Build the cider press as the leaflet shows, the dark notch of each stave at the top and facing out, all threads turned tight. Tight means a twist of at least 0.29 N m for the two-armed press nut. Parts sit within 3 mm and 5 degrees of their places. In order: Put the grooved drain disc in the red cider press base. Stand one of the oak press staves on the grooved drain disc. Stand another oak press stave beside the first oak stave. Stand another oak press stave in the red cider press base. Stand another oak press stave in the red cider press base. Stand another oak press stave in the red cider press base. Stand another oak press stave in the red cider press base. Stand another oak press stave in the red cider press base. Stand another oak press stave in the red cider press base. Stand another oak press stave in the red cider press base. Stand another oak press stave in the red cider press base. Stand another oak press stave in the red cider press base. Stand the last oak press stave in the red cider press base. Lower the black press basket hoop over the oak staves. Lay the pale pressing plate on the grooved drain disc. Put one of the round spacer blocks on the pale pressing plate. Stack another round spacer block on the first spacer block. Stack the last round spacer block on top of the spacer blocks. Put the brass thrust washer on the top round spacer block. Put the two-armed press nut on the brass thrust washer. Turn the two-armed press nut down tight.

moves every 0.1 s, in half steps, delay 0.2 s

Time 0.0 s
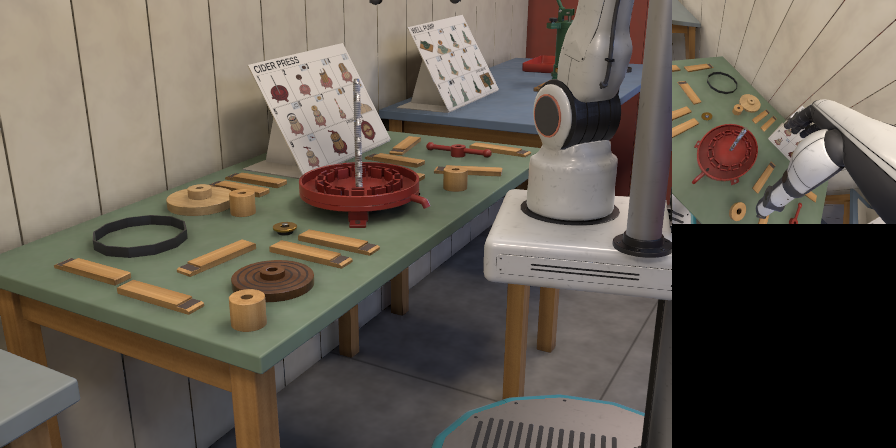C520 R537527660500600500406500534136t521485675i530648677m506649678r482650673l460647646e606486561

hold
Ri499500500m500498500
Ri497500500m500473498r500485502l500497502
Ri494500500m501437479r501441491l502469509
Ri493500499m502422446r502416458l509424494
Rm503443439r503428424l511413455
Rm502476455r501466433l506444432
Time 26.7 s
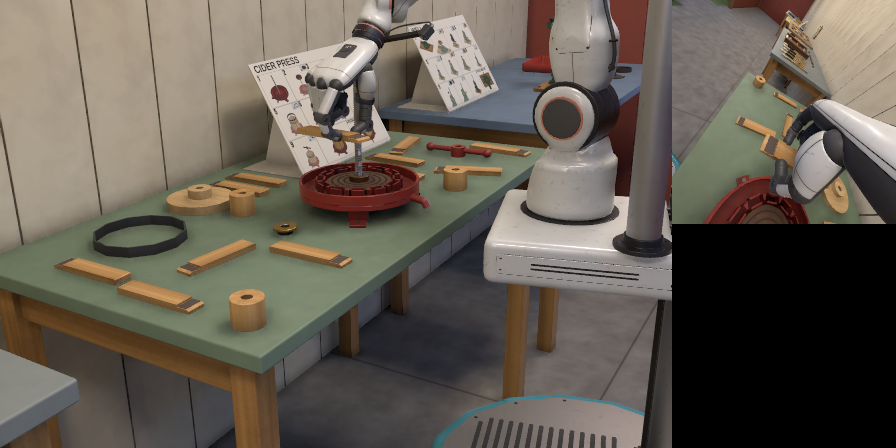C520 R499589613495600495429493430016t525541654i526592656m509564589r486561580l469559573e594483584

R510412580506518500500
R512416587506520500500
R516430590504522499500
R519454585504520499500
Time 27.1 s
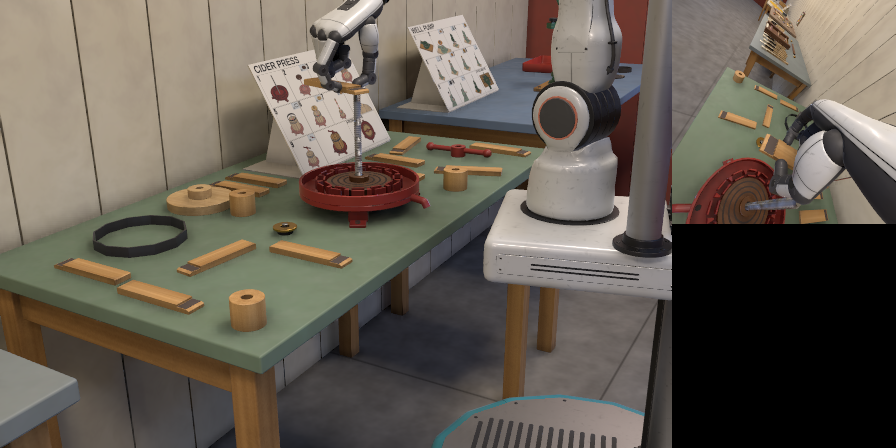C520 R501567632494600499419494442016t525541654i526592656m509564589r486561580l469559573e597483582

R519484572505516497500
R515510550505512497500
R507528525
R504522507
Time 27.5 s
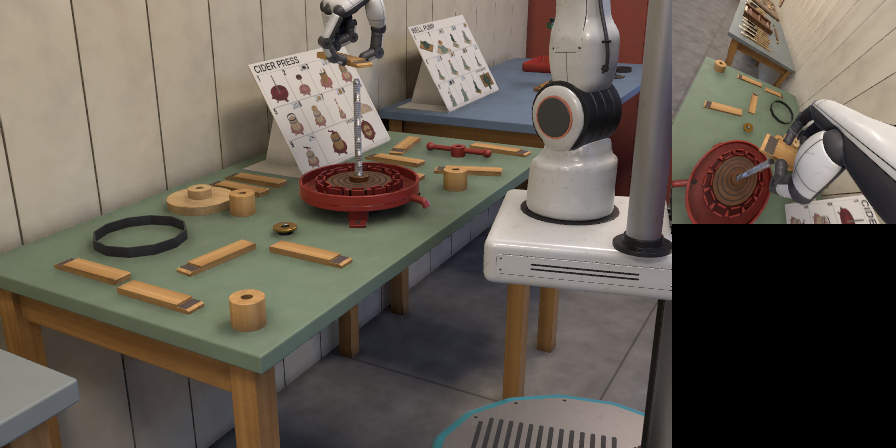C520 R505559648494600502412496453016t525541654i526592656m509564589r486561580l469559573e595483585

hold
hold
hold
R496508499500502500500
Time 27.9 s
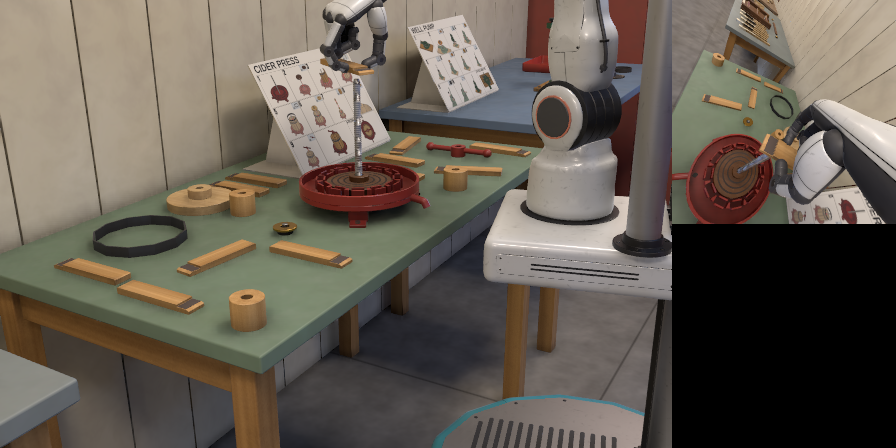C520 R506563651495600503411497455016t525541654i526592656m509564589r486561580l469559573e595483586

R494518498t502512496i501488496
R494522498t502511496i500489496
R498518499499500502500t502510496i501490496
R500510500i501490496
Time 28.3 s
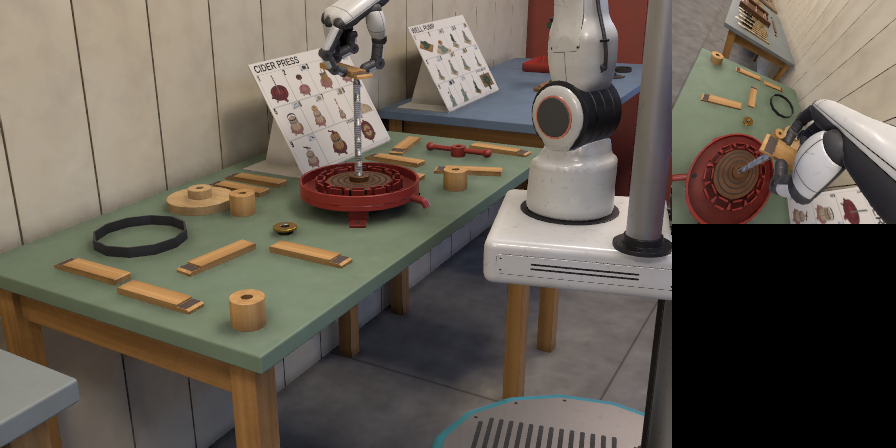C520 R505565651495600503411497455016t525540654i525592656m509564589r486561580l469559573e594484586

R502506499t501509497i501491497
R502506499
Rt501508498
Rt501507498i501493498
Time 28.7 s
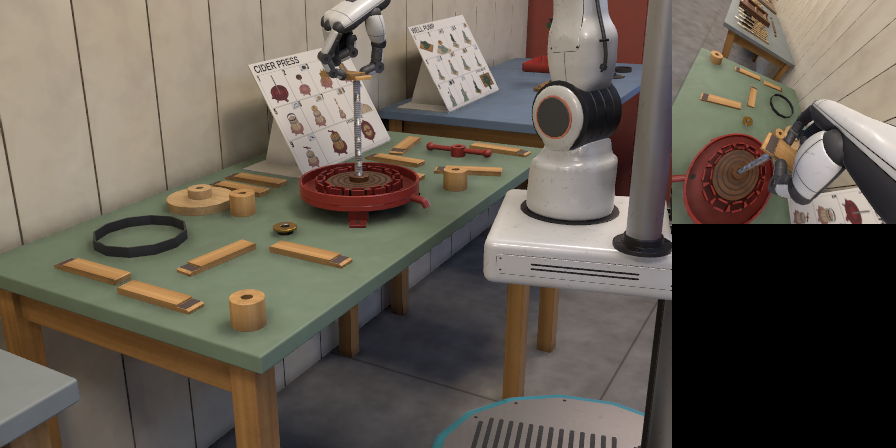C520 R504567651494600503411496455017t525540654i524592656m509564589r486561580l469559573e594484587

Rt501505499i501494499
R502504501t500504499i500496499
R502504501t500503500
R502504501i500497499m500500501
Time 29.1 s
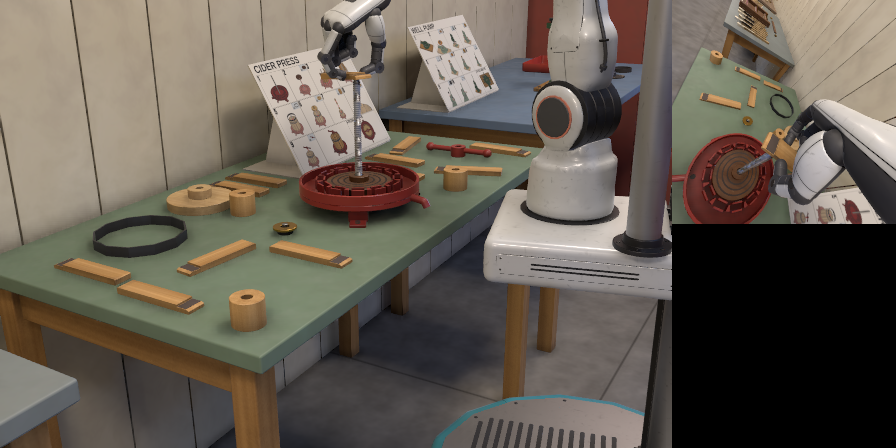C520 R504567651494600503411496455017t525540654i524592656m509564589r486561580l469559573e594484587

R500506500t500502500m500499502l501500501
R499508502m500499503r500499501l501499501
R499514502i500498499m500499503r500499502l501499502
R500518500m500499503r500499503l501499502
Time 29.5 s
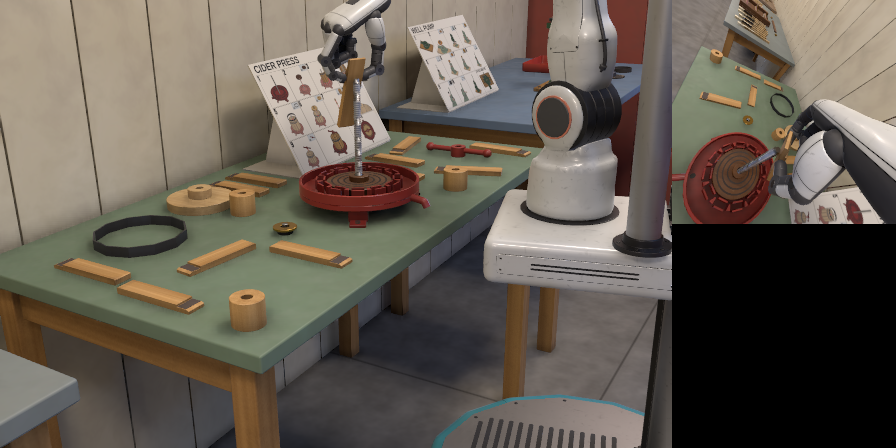C520 R504568652494600503411496455018t525539655i524592657m509564590r486561580l469559573e594484587

R502522501r500499503l501499503
R502522501m500500502
R501518498m500500502
R501514498t500502499r500500501l500500501
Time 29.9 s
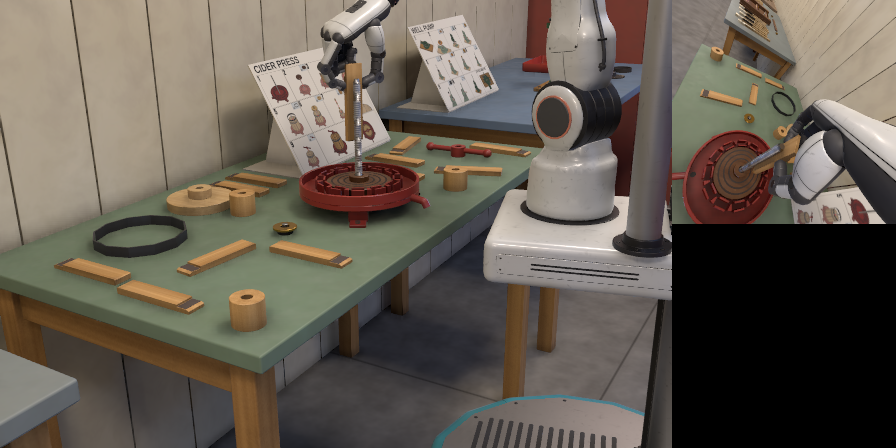C520 R504573652495600503411496455017t525539655i524592657m509562593r486559584l470558576e593484589

Rm500500502
hold
hold
Rr500499501l501500501
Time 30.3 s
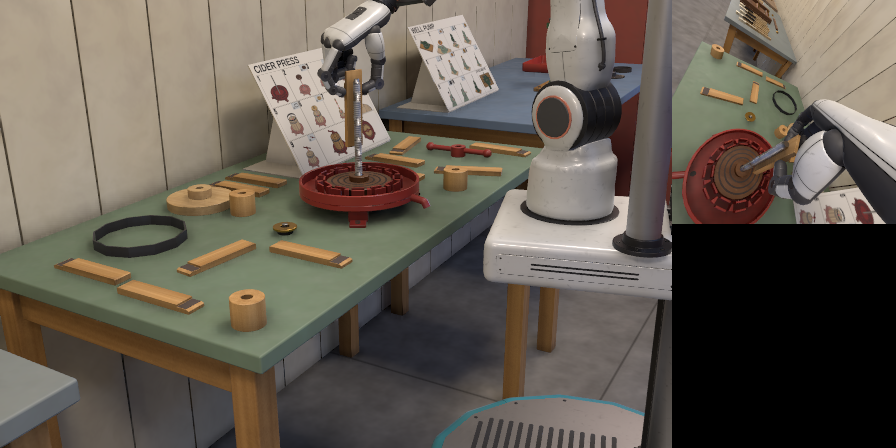C520 R504575652494600503411496455017t525539655i524592657m509563596r486559585l469557577e592484589

R499500502t500503499i500497499
R494504515497500497500t501506498i501495498m500500498r500500499l501500499
R485510531495500496500i501494498m500500496r499501497l500501497
R476516547493500496500t501507498r499501496
R471518556490500497500t500506498i501494498m500500496r500501496l500501497
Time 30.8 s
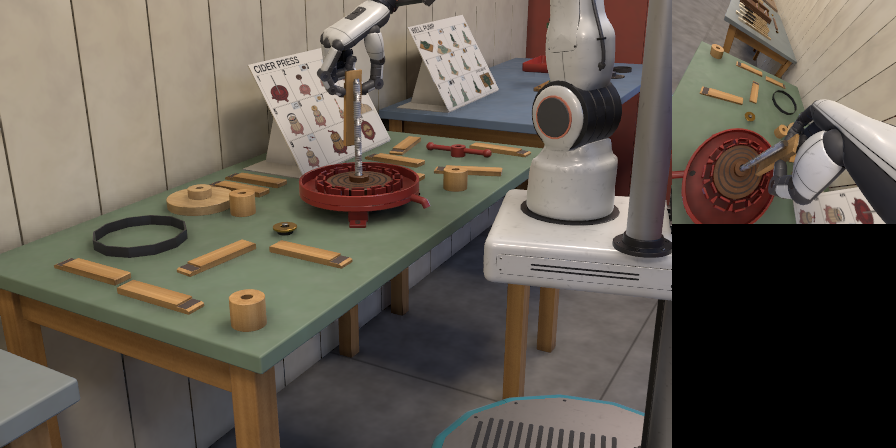C520 R503575653495600502411497455017t525539654i524592657m509563596r486559586l470557577e591484591

R471520558492500498500m500501497r500501497
R474520553496500499500m500501497r500502498l500501498
R478522541495500496500
R485528529493500496500
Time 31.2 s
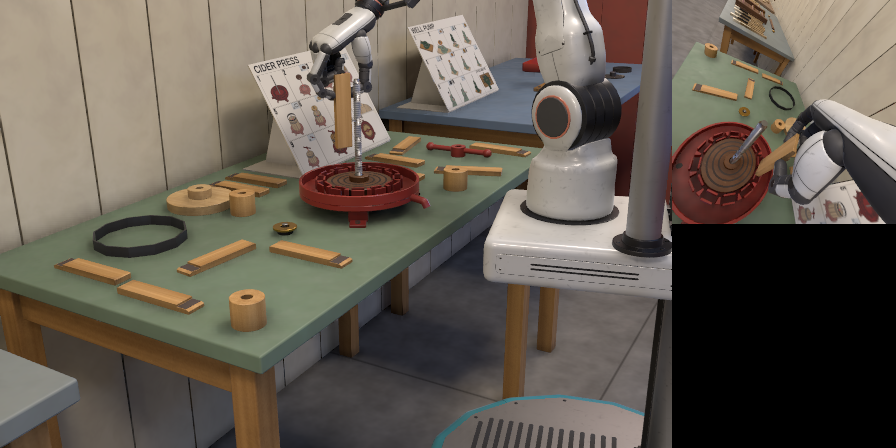C520 R498579664498600496411496455017t525540654i524592657m509563591r486560581l469559574e582488605

R496532507
R505530491
R509524482
R511520482
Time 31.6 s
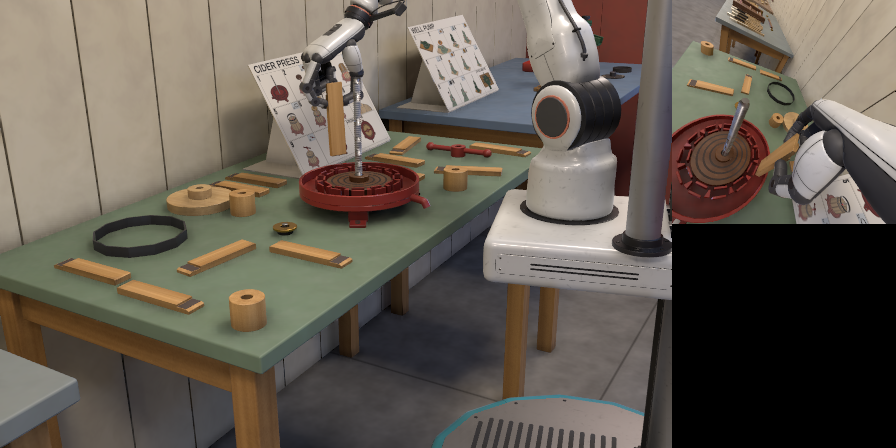C520 R495586671501600491411497455017t525540654i524592657m509564589r486561580l469559573e576493614

R507512490
R503502497502500501500
hold
hold
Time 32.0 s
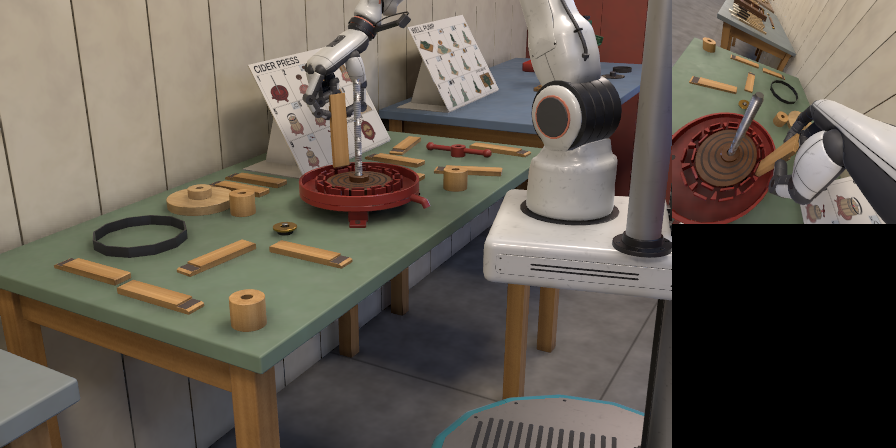C520 R496591668500600491411497455017t525540654i524592657m509564589r486561580l469559573e577492613

hold
hold
hold
R501498496
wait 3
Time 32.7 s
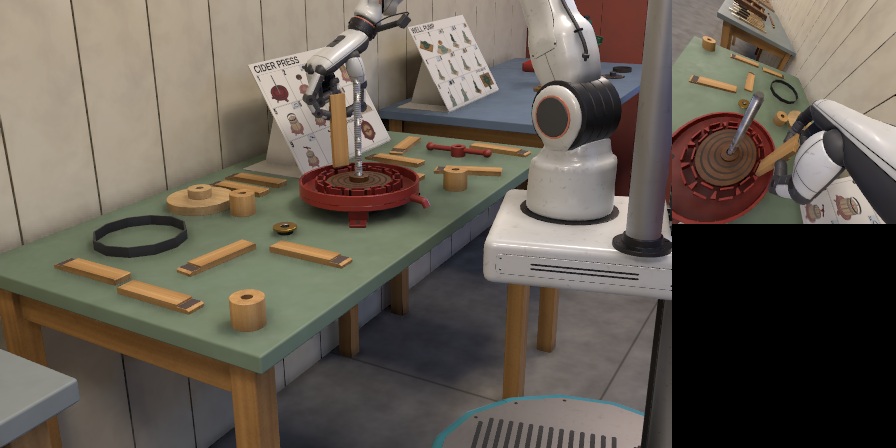C520 R496590668500600492411497455017t525540654i524592657m509564589r486561580l469559573e577492613

R502498501499500502500
R501500502498500501500
R502502501498502501500
R502506501
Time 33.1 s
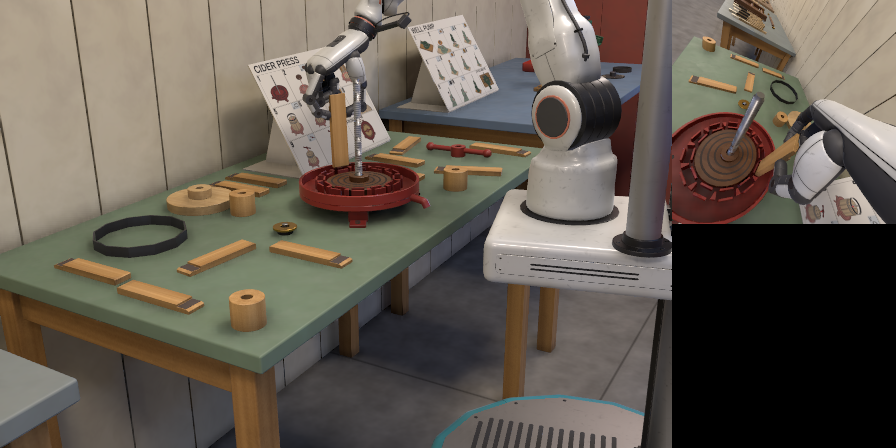C520 R496590668500600492411496455017t525540654i524592657m509564589r486561580l469559573e577492613

R502508499
R503510497502500501500
R503510497
R503510497503500503500
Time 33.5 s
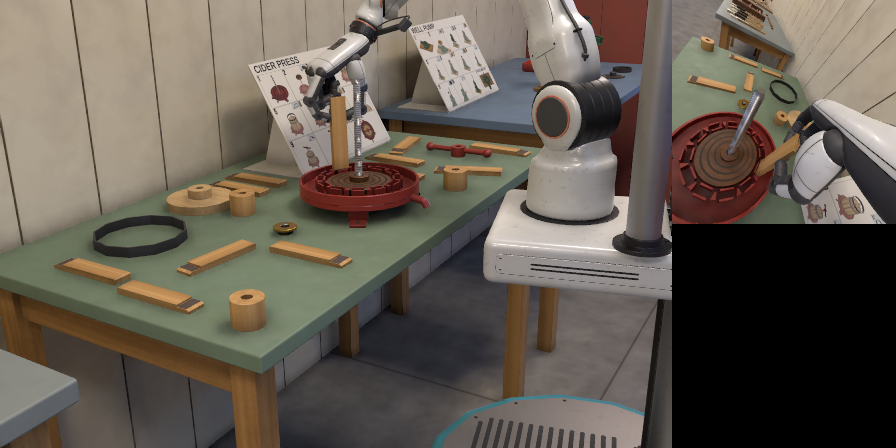C520 R496592668499600491410495456017t525540654i524592657m509564589r486561580l469559573e577492613

R503510497
R504508495504500501500
R504508495504500501500
R502508494503500503500
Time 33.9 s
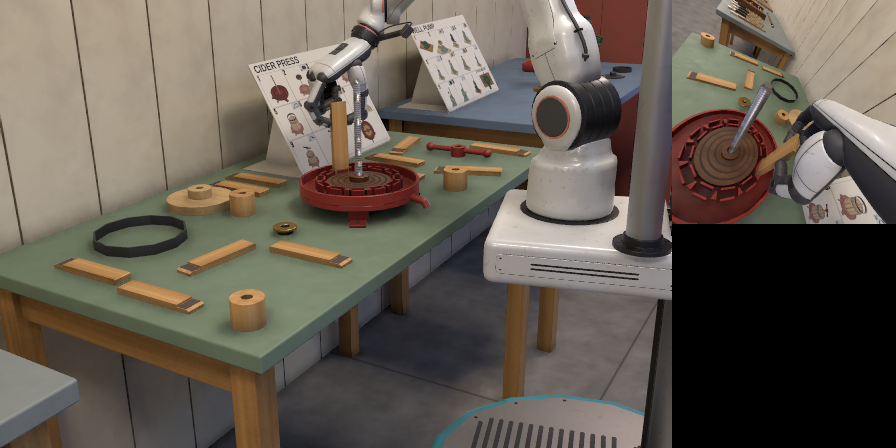C520 R496595668498600493410495456017t525540654i524592657m509564589r486561580l469559573e577492613

R503508497
R503506497502500501500
hold
R501500498
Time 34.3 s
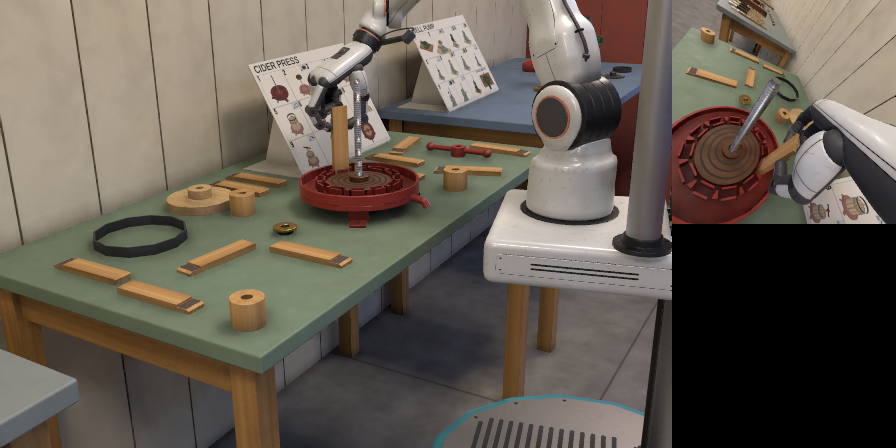C520 R497597667497600495410495456017t525540654i524592657m509564589r486561580l469559573e578492612

hold
Rt499505499r500500499
Rt500502500i501497499
Rt501500500i500500501r499500500
Rt501499500i500501500r500500501
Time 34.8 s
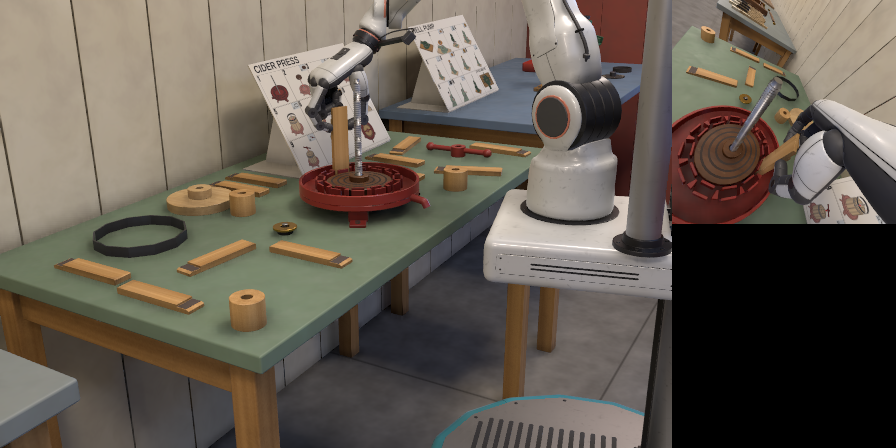C520 R496597667497600495410495456017t524540654i524592657m509564589r486561580l469559572e578491612

Rt500498500i500502500
Rt499498500i499502499
Rt499496501i499504500
Rt499494501i499507500m500499507r500499502l500500503
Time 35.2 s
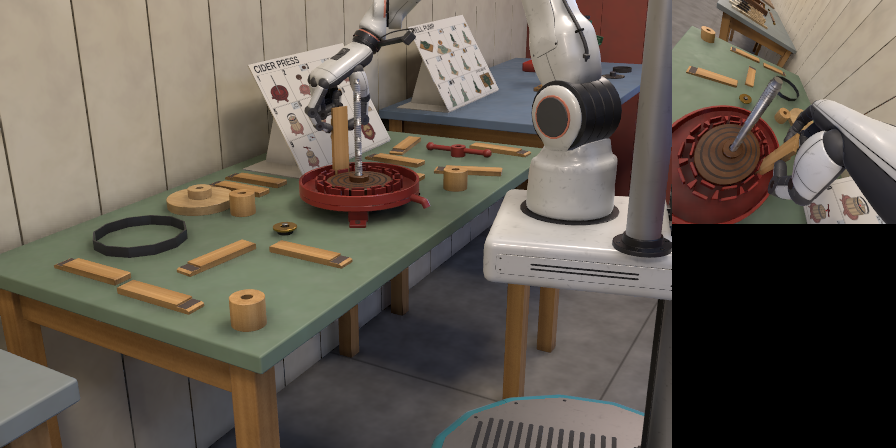C520 R496597667497600495410495456020t525538654i524594657m509564589r486561580l469559572e578492612

Rt499495500m500497510r500495505l501497507
Rt499498499m500498512r500497509l501498505
Rm500500508r500499505l501497507
Rm500501506r500500503l501499505
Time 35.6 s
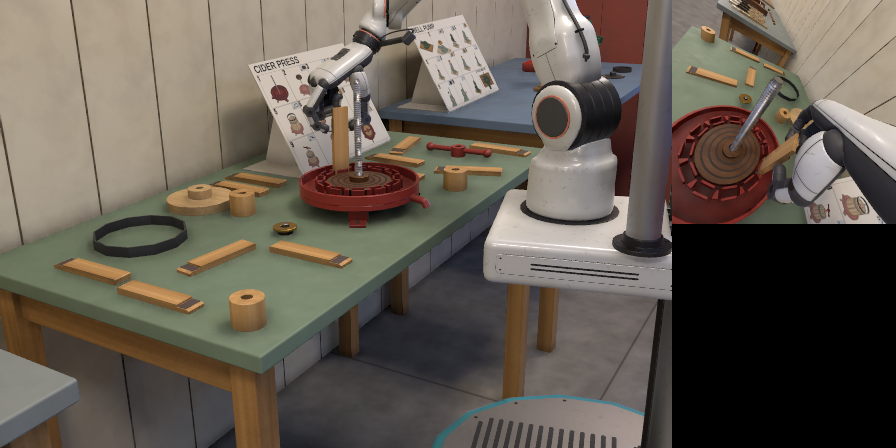C520 R496597667497600495410495456027t524532655i523600657m509562595r486559583l469559575e578492612

Rr500500503l501498504
Rr500499504l501500503
Rm500500501
Rr500500503
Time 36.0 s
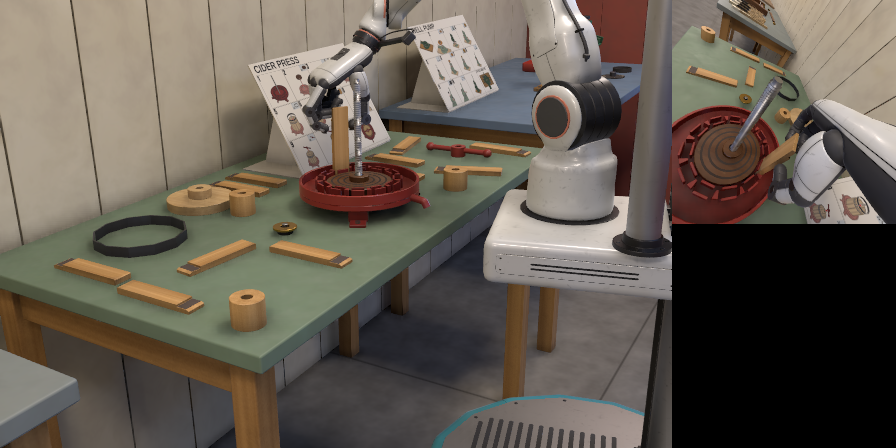C520 R496597667497600495410495456028t523532654i523601657m509562605r486557590l470555583e578492612

R499498502
hold
hold
R502500501
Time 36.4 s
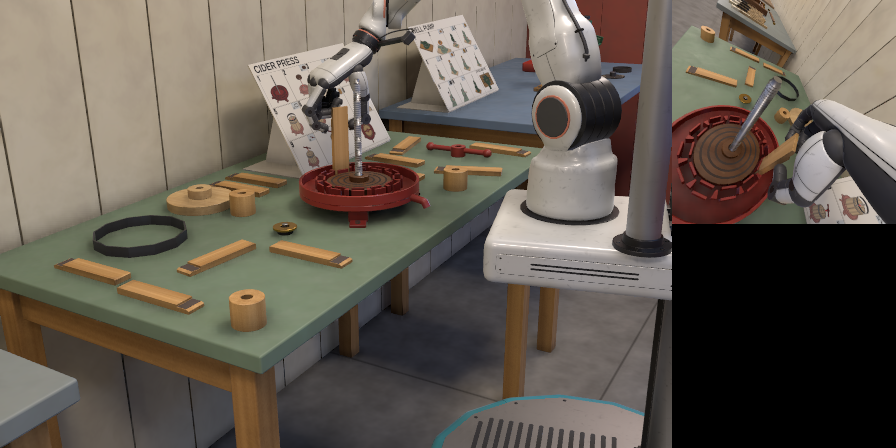C520 R496597667497600495410495456028t523532654i523601657m509562605r486557593l470556584e577492612

R498502508
R494500515
R491492518
R491482518
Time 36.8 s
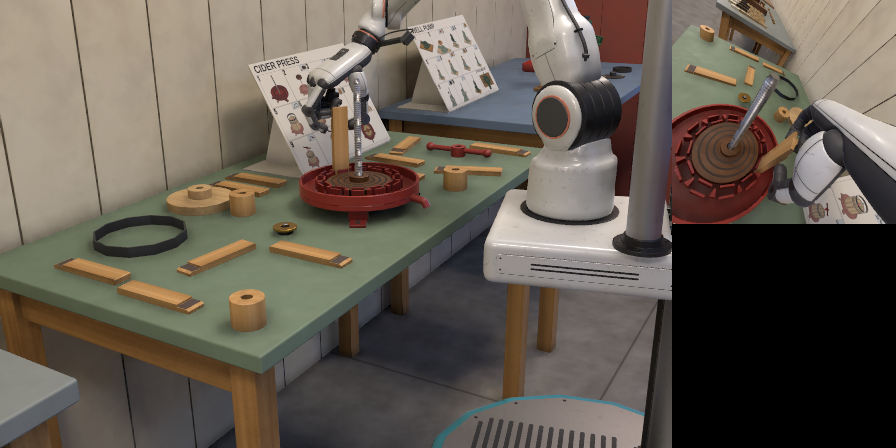C520 R496598669497600495410495456028t523532654i523601657m509562605r486557593l470556584e577492613

R493470517
R494458515
R490442512502498501500
R485434500502496501500
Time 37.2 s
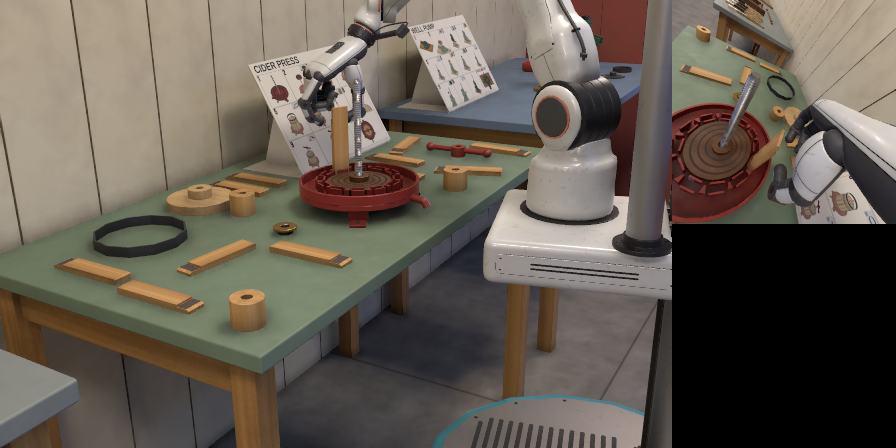C520 R494593673497600495410495456028t523532654i523601657m509562605r486557593l470556584e576493615

R478438467505490497500
R474454430507484496500
R470478402507482498500
R472500388505480497500
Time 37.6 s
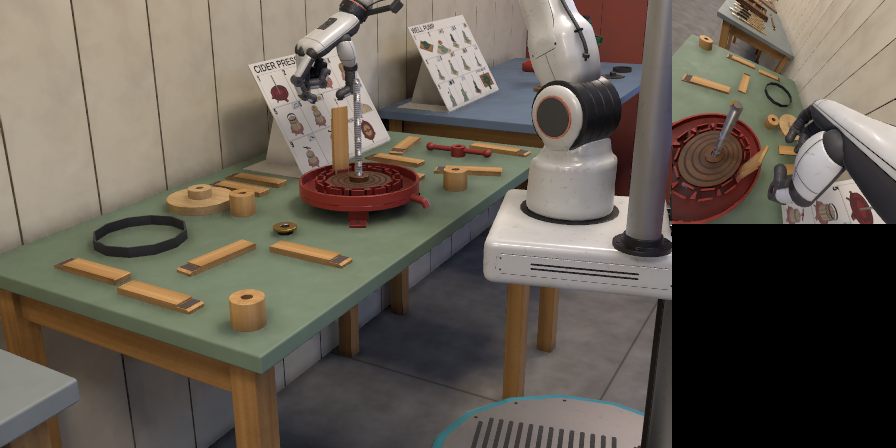C520 R490581669498600498413497451028t523532654i523601657m509562605r486557593l470556584e576492612

R476520383502480499500
R483532385500480500500
R491542387498482501500
R497548387496484501500
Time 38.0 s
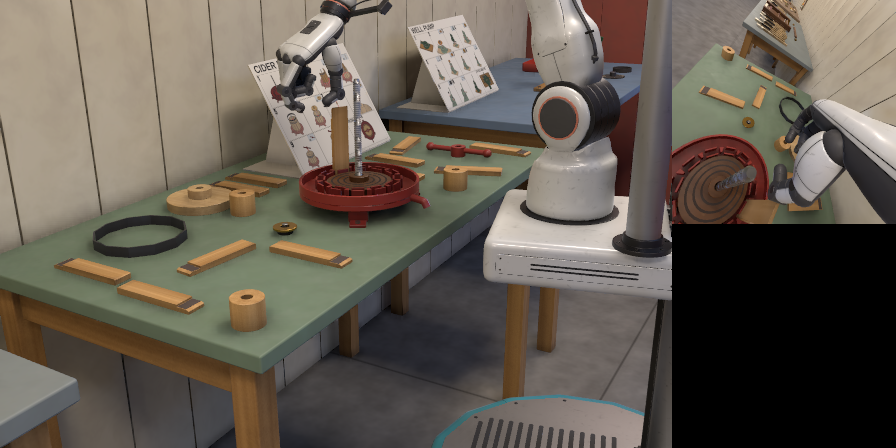C520 R484582646500600502421501439028t523532654i523601657m509562605r486557593l470556584e577488602

R503552388494486500500
R505552389495488503500
R509554390495488503500
R511554391495488503500
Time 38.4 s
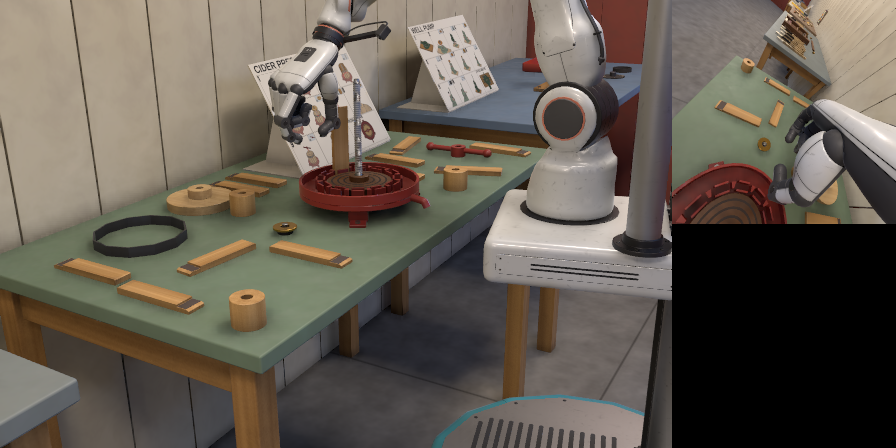C520 R483593622500600500429501430028t523532654i523601657m509562605r486557594l470556584e579487595

R513558391495488503500
R516558394495488503500
R517560397497488503500
R519562399497490503500
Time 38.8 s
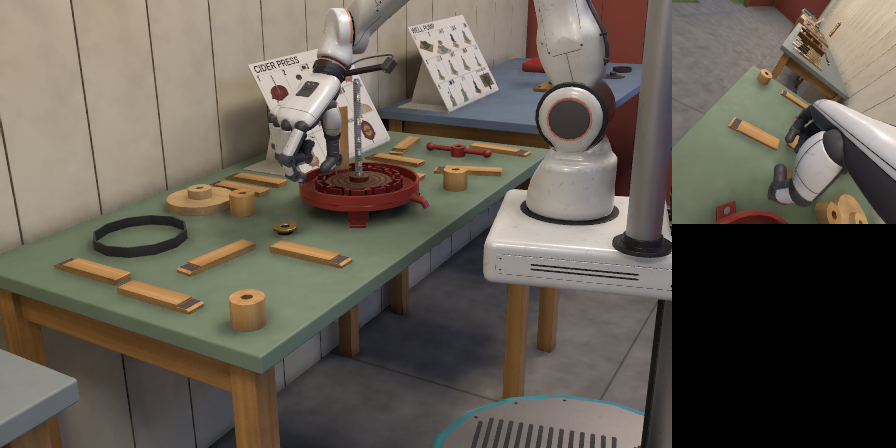C520 R484605597500600499436499423028t523532654i523601657m509562605r486557594l470556584e580486590

R520570410497490503500
R518574424499490504500
R513568454499494502500
R508552479
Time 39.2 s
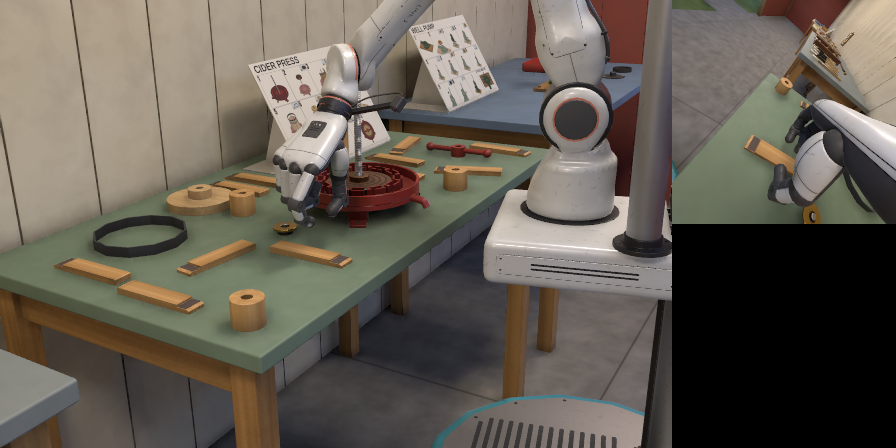C520 R487617579499600498441498419028t523532654i523601657m509562605r486557594l470556584e576486587

R505526497
R502508501
hold
hold
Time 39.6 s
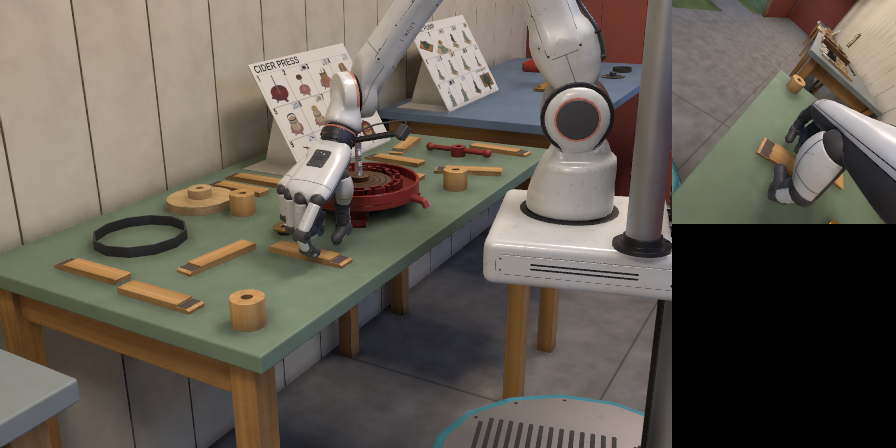C520 R488629572499600498444498417028t523532654i523601657m509562605r486557594l470556584e570488588

hold
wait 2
R501500502
hold
hold
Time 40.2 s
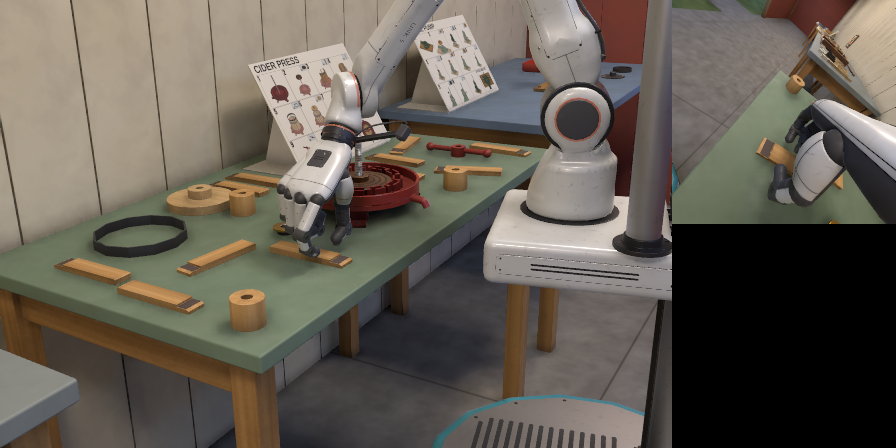C520 R488629572498600498444497417028t523532654i523601657m509562605r486557594l470556584e570488588

hold
R500504500
R500514500
R500518500
R502516501
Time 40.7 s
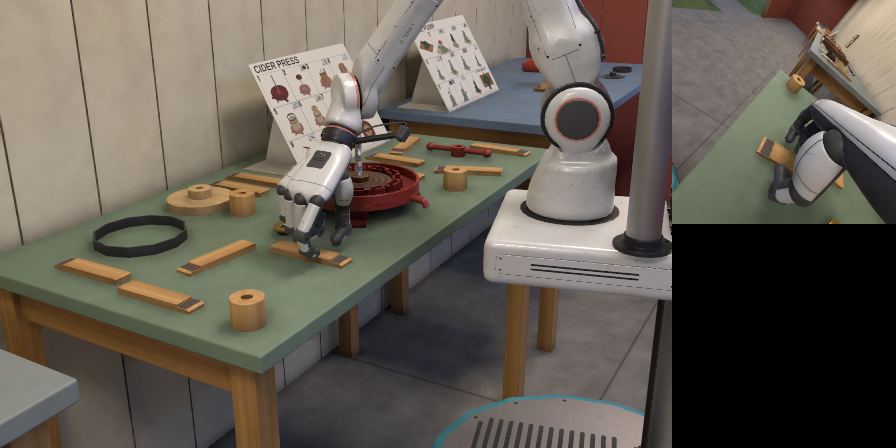C520 R488630572498600498444497417028t523532654i523601657m509562605r486557594l470556584e569489588

R502512501
R502508501
R501504502
R501504502
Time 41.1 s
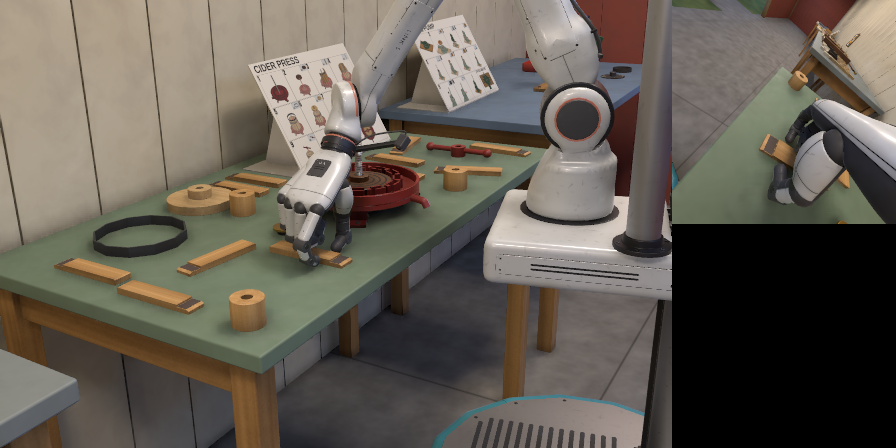C520 R488633572498600498444497417028t523532654i523601657m509562605r486557594l470556584e566490589

hold
R502504501
Rt501508500i500495500
Rt501513501i501489501
Rt501513501i501489501
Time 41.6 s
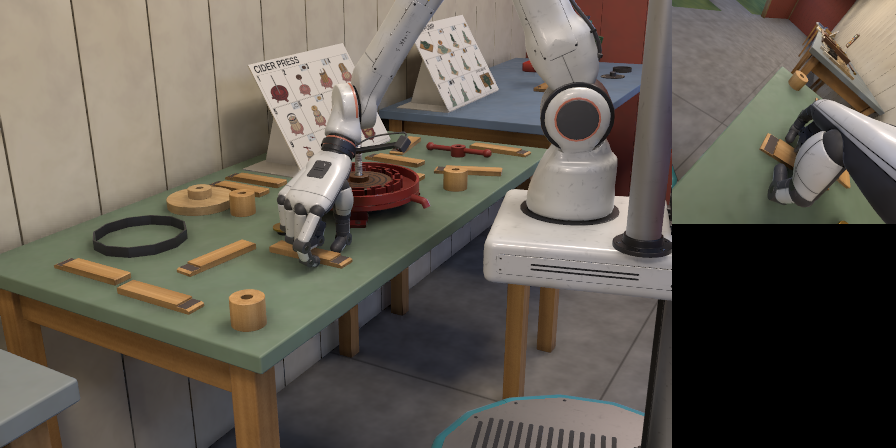C520 R488634572498600497444497417028t523532654i524601656m509562605r486557594l470556584e565490589

Ri501489501
Rt500498499i500498499
Rt500504496i501493496m500500496r500501497l500500497
R503506503t501510494i502488493m500499495r500500496l501500496
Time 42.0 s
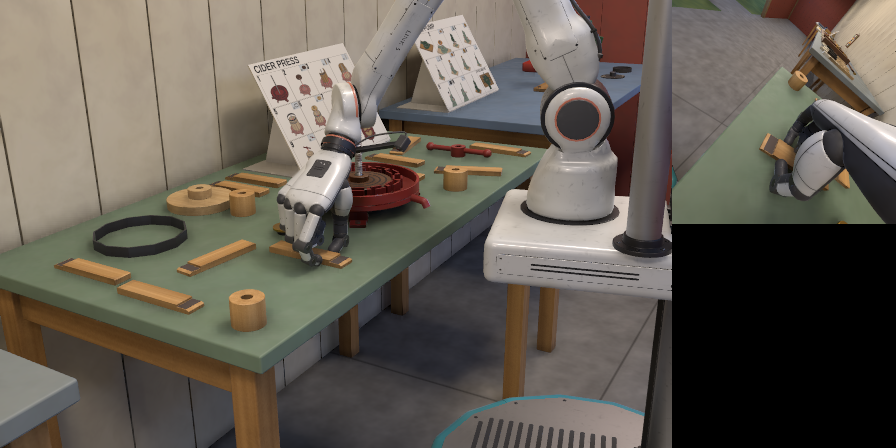C520 R488633572498600497444497418015t524541656i524594657m509562605r486557594l470556584e565490589

Rt501513495i502487494r500500496
R502500501t502515496i503485495m500500495r500500496l501501496
Rm500500495r500500496
Rr499500496l501501497
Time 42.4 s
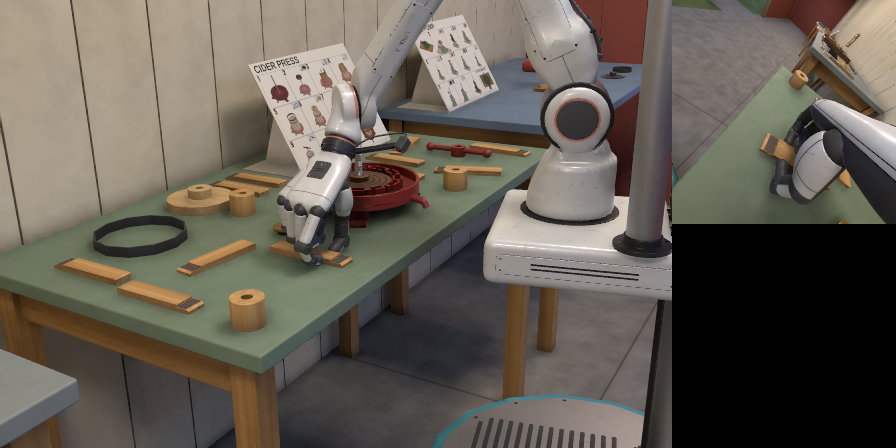C520 R488634572498600498444497417015t524541653i524592655m509561600r486557590l470556581e565490589

Rm500500496r499501496l500501497
Rt502514495m500500496r500501496l500501497
R502490501
R502468501m500501496r500501497l500501497
